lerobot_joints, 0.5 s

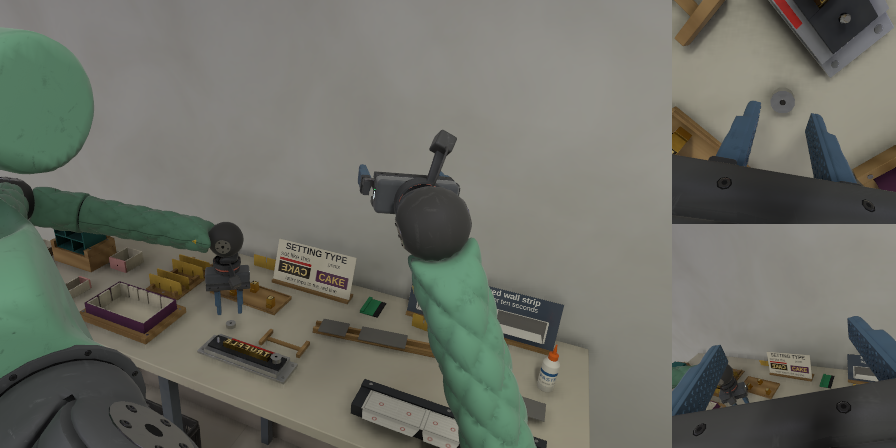R joints 45 25 -15 141 -126 72 22, 618 -66 592, 64 77 -7, 76 -64 -5, 110. L joints 44 74 -63 116 -109 80 99, 609 455 63, 0 0 -100, -85 53 0, 42. Torso joints 766. Camera 24 -533 859, 63 65 -43, 73 -68 4
{"right_j1.pos": 44.7, "right_j2.pos": 25.5, "right_j3.pos": -15.1, "right_j4.pos": 140.8, "right_j5.pos": -126.3, "right_j6.pos": 72.2, "right_j7.pos": 22.2, "right_grip.pos": 100, "left_j1.pos": 44.4, "left_j2.pos": 73.5, "left_j3.pos": -63.1, "left_j4.pos": 116.5, "left_j5.pos": -108.7, "left_j6.pos": 79.7, "left_j7.pos": 99.4, "left_grip.pos": 39, "t1.pos": 766.2}

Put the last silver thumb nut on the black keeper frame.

{"right_j1.pos": 44.7, "right_j2.pos": 25.4, "right_j3.pos": -15.1, "right_j4.pos": 140.8, "right_j5.pos": -126.3, "right_j6.pos": 72.2, "right_j7.pos": 22.2, "right_grip.pos": 100, "left_j1.pos": 43.6, "left_j2.pos": 73.3, "left_j3.pos": -63.3, "left_j4.pos": 116.0, "left_j5.pos": -109.7, "left_j6.pos": 78.8, "left_j7.pos": 101.5, "left_grip.pos": 39, "t1.pos": 766.1}
